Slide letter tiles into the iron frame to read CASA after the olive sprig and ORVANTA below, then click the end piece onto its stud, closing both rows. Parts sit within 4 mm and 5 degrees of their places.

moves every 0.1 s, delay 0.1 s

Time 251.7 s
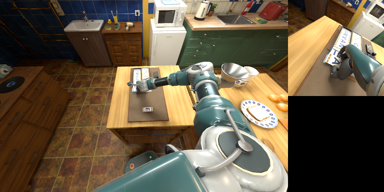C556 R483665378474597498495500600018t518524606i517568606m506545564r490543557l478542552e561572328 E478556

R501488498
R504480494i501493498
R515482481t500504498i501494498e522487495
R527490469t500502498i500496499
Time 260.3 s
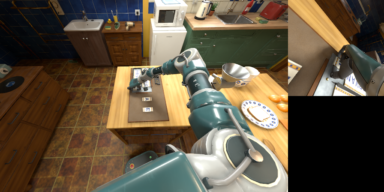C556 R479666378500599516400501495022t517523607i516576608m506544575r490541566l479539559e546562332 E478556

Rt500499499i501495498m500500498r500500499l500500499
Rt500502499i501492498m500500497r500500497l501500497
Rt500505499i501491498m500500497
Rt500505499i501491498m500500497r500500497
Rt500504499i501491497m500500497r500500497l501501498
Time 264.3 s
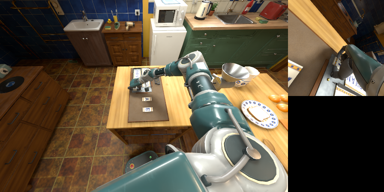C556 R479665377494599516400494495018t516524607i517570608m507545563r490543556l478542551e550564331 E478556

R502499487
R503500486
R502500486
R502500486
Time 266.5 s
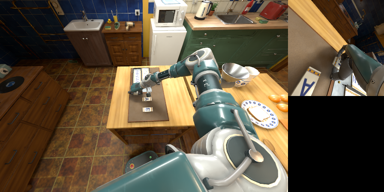C556 R481665366494599516400494495026t516518607i517576608m507544568r490542559l478540554e557560330 E478556

Rm500499504r500500502l500500502
R500497499r500500502
R500492499r500500502
R500490502498500499500r500500502l501500501
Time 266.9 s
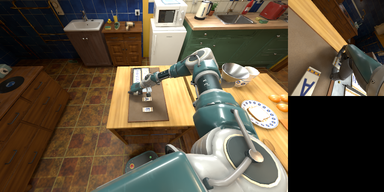C556 R481665366494599516400494495026t516518607i516576607m506543574r490541563l478540558e557560330 E478556

R500490508494501498500
R499492513491501496500
R499494514490501496500r500499501l500499501e481502504
R499497512491502497500e486509502
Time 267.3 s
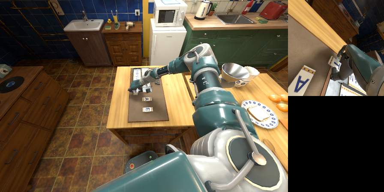C556 R482661370497600508400497497026t516518607i516576607m507543574r490541565l479540559e552557332 E478556

R500498507494502497500e491509501
R500498502e494504501
R500498500
R500499499500500500500
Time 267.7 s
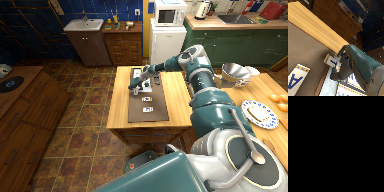C556 R482660373501600499400501499026t516518607i516576607m506543574r490540566l478539560e549558332 E478556

hold
hold
R499502499500501500500
R498506499500502500500e499511499
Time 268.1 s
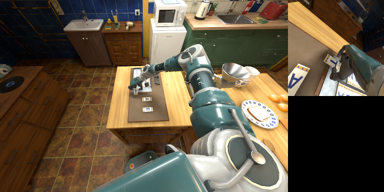C556 R482660373501600498400501499026t516518607i516576607m506543574r490540566l478539560e549558332 E478556

R498511499500503500500e501515497
R499513499501503500500
R499511499
R499508499
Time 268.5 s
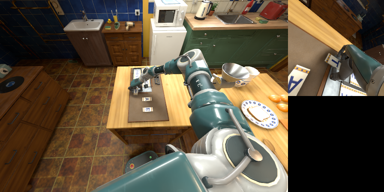C556 R481664373501600498400501502026t516518607i516576607m507543574r490540566l478539560e549563332 E478556

R499504498500500500500
hold
hold
Rt501505500i501496501
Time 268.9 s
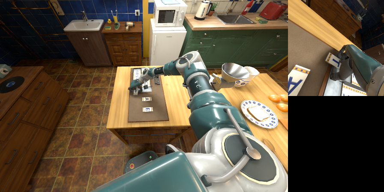C556 R481666374500600499400500503026t516518606i516575607m506543574r490540566l478539560e548564332 E478556

hold
hold
Ri500495501
hold
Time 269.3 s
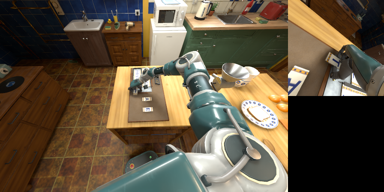C556 R481666374500600499400500503021t517522606i517573607m507543574r490540566l478539560e548564332 E478556

Rt499500500i500495500
Rt499496500
Ri500495500
Rt501500500i500499500
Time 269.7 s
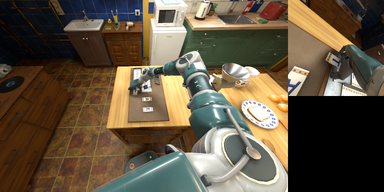C556 R481666374500600499400500503020t516522606i517571607m507543574r490540566l478539560e548565332 E478556

Rt500504500i500498500m500500499r500500499l500500499
Rt501507499i501496499m500500497r500500497l501500497
Rt501508498i501493498
R501501498m500500497r500500497l501501497
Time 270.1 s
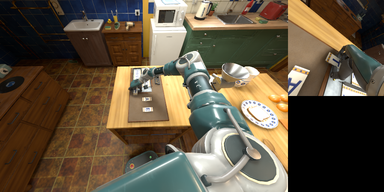C556 R481666374500600499400500503018t516523606i517570607m507543572r490540564l479539558e548565332 E478556

R501496498m500500497r500500497l501501497
R501489498t501506499m500500497
R500481498m500500497r500500497l500500498
R500479498500506502500m500500497r500501497l500500498
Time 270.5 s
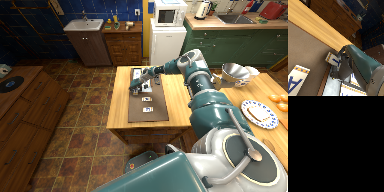C556 R481664373501600499400501503018t517524606i517569607m507543568r490540561l479540555e549563331 E478556

R500483499501514506500t500507498i501493498m500500497l500500498
R501489499502520509500
R502493500503523511500m500501497r500501498l500501499
R502495500503525511500
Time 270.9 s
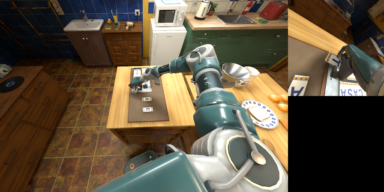C556 R481657374491600502404491525018t517524607i517569607m507543565r490541558l479540553e556557331 E478556

R501496499504525510500
R501496499504526507500m500501499r499501499l500501499
R501497499503526504500
R500498500502527502500
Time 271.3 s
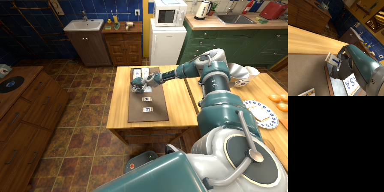C556 R482656375481597512422478558018t517524607i517569607m507545563r490542557l478541551e565560328 E478556

R500500500500527499500e491502503
R501502501497526497500e489505503
R502503501494526496500e488507503
R501504500492525495500
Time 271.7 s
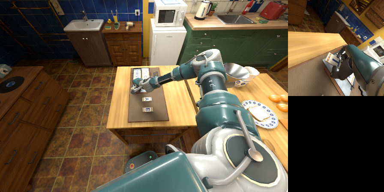C556 R483657376489598516451480585018t517524607i517569607m507545563r490542556l478541551e562560329 E478556

R501505499490525495500
R500503500490523496500
R500503500491520497500
R500505500493515498500
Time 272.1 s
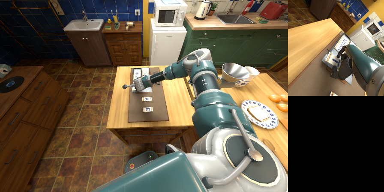C556 R484658376498600506480494598018t517524607i517569607m507545563r490542556l478541551e554561331 E478556

R500508499496509499500
R500506499499504500500
R500503499500501500500
hold
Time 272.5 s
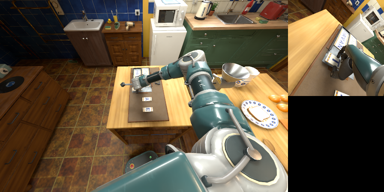C556 R484661376500600499495501600018t517524607i517569607m507545563r490542556l478541551e550563331 E478556

hold
hold
R500501499
R501504500
R502507501500499500500
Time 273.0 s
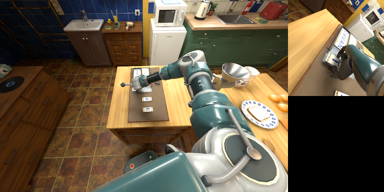C556 R484662376500600499495501600018t517524607i517569607m507545563r490542556l478541551e550563331 E478556

R501508501
R500507499
R499505499501500500500
R499503498
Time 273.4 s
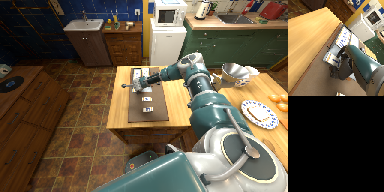C556 R485666376500600499494501600018t517524607i517569607m507545563r490542556l478541551e549565331 E478556

hold
hold
R500500500t500505498i501494498r500501499
R500500501t500502500i500498500r500501500
R500500502t500499500i500501500r500499500
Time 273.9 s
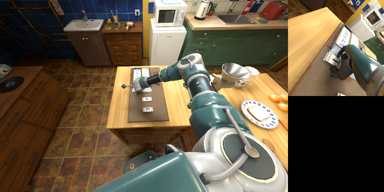C556 R485666377500600499494501600018t517524607i517569607m507545563r490542556l478541551e549566331 E478556

R500499502t500498500i500502500r500499500
R500499501502500500500t500498500i500503500
R499498500504500500500t500497500i500503500
R499497499505500500500t498496500i499504500m500499502r500500502l500499501
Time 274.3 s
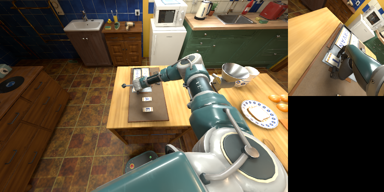C556 R485666378500600500494500600021t517522607i517571607m507545563r490542556l478541551e549566331 E478556

R499497500506501500500t499496500m500499506r500499504
R499497500507501500500t500498500m500498507l501498505
R498497500507500500500i500501500m500499507r500499506l501499504
R498497504507500500500m500500506
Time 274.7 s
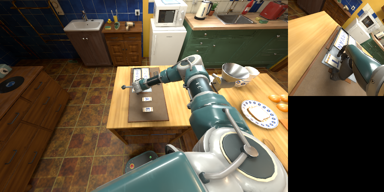C556 R485665379500600509495491599027t516518607i516575607m507544568r490541559l478540553e549568331 E478556

R498498510506500500500r500500504l500500502
R498498518r500500502l500500502e492500501
R498499525r500500502e488499502
R498499528l500500502e489501501
